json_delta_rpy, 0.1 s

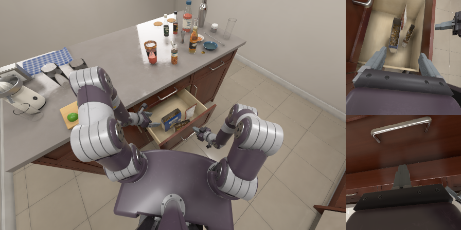R 398 -106 699, 58 58 -57, -71 71 -1, 0. L 370 182 831, 47 -48 -74, -71 -71 2, 86. Camera 9 9 1516, 51 7 -86, 13 -99 0

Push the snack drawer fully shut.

{}
